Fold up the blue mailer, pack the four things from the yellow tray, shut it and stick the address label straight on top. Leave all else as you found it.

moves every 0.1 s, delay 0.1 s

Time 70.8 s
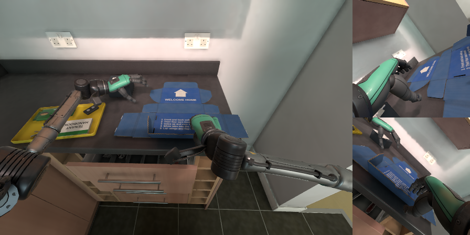C544 R520590327501593537488463592044t515517624i521576625m504577625r488577622l473579609e606566269 L458589390557575534436567462080t515501625i521406626m504406625r487405622l473408608e415571285 E502540

hold
R500499500
L500500500
hold
R500504502t500505500i500496501m500495500r500495500l500494500
R499511507
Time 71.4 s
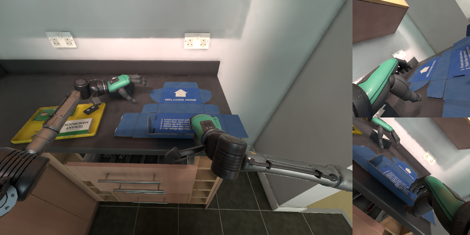C544 R520590327501593537488463592044t515517624i521576625m504577625r488577622l473579609e606566269 L458589390557575534436567462080t515501625i521406626m504406625r487405622l473408608e415571284 E502540

R499517510t500505500i500495500m500495500r500495500l500495500e498502500
R499519512t500505500i500493500m500495500r500495500l500495500e498503501
R499514510t500504500i500494500m500495500r500495500l500495500e498503501
R499508505500501501500t500504500i500494500m500495500r500495500l500495500e498502500
Rt500505500i500494500m500495500r500495500l500495500e499500500
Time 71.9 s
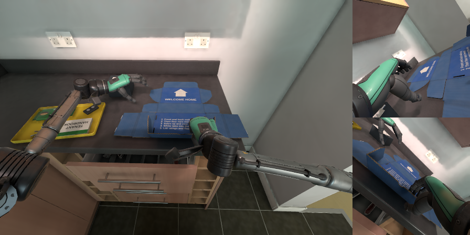C544 R519597331501593537488463592028t515524625i521567626m504568625r488568622l472570609e605567269 L458588390557575534436567462080t515501625i521406626m504406625r487405622l473408608e415571284 E502540

Rt500505500i500494500m500495500r500495500l500495500
Rt500505500i500494500m500495500r500494500l500495500
Rt500505500i500493500m500495500r500494500l500495500
Rt500505500i500493500m500494500r500494500l500495500
Rt500505500i500493500m500494500r500494500l500495500
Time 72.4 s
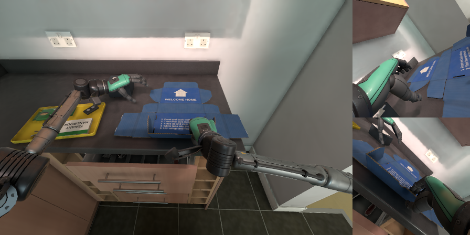C544 R519598332501593537489463592013t515531625i521558626m504560626r488560622l472562609e605567269 L458588390557575534436567462080t515501625i521406626m504406625r487405622l473408608e415571284 E502540

Rt500505500i500495499m500494500r500494500l500495500
Rt500505500m500494500r500495500l500495500
Rt500507498i500494498m500498499r500494500l500493500
R500501500t502519492i499487495m500497497r500495500l501493500
Rt503531485i498480491m500494496
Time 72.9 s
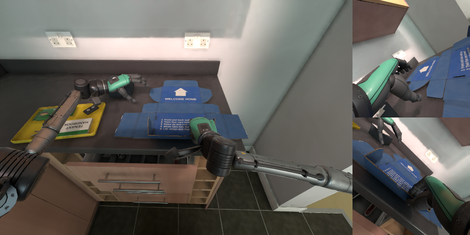C544 R519598332501593537489463592000t516537625i521553626m504552625r487551622l472553609e605567269 L458588390557575534436567462080t515501625i521406626m504406625r487405622l473408608e415571284 E502540

Rt504533482i497477489m501493496
Rt504533483i497476489r501493497
Ri498475488m501493496
hold
Rm500494497r502495497
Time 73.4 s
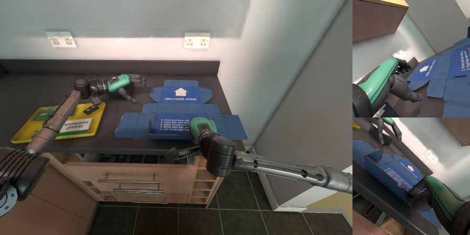C544 R519598332501593538489463592000t516539624i521552626m505550624r487547622l473549609e605567269 L458588390557575534436567462080t515501625i521406626m504406625r487405622l473408608e415571284 E502540

hold
R501501499
hold
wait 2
R501497500500498500500 L498500497500498500500
R502493501500496500500 L495500493500496500500
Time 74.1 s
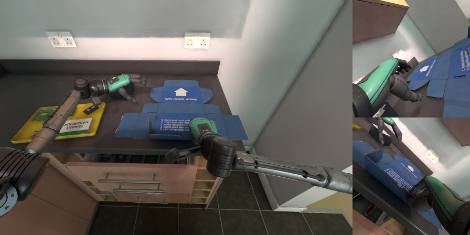C544 R519598332500593538489463592000t516539624i521552626m505550624r488547622l473549609e605567269 L458588390557575534436567462080t515501625i521406626m504406625r487405622l473408608e415571284 E502540

R503497502500495500500 L493500491500495500500
R503504501500496500500 L493499491500496500500
R502506500
R501502500500499500500 L498500498500499500500
hold
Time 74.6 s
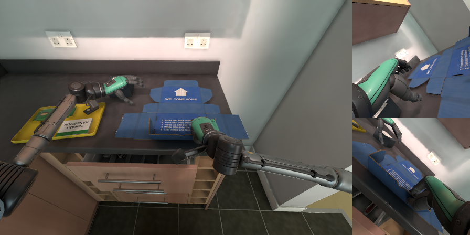C544 R520598332498592538483462591000t516539624i521552626m505550624r488546621l473549609e608566267 L456588387555575538438566458080t515501625i521406626m504406625r487405622l473408608e410574278 E502540

hold
hold
R500494502498500499500 L503503502500502500500
R500485504496500499500 L505507504500503500500
R500471507493500500500 L507511505500505500500
R501461509490500500500t502533482r500497498 L506511505500505500500
